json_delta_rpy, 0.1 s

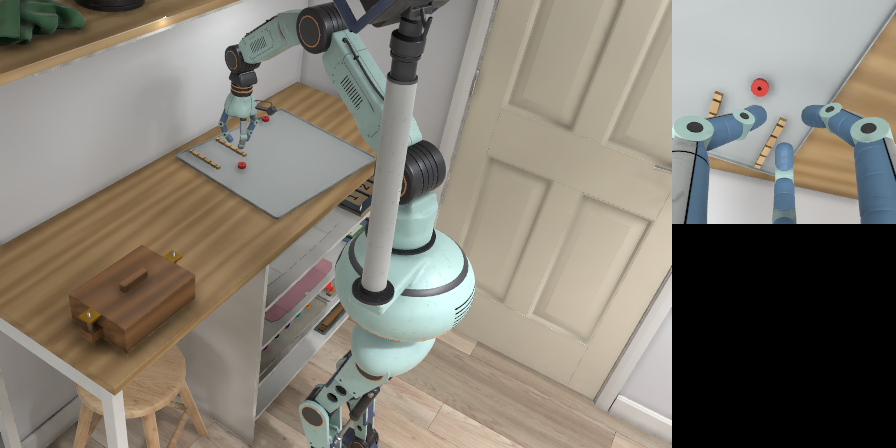R 578 -134 122, 0 0 -100, 16 99 0, 35, tips 0 -26 146, 22 13 147, -22 13 147. Base. Camera -456 1164 1115, 37 -71 -60, -83 -54 13

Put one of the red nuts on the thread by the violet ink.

{"arm": {"position": {"x": 2.3, "y": -8.8, "z": -14.5}, "rotation": {"roll": -0.1, "pitch": -0.2, "yaw": 0.9}}}
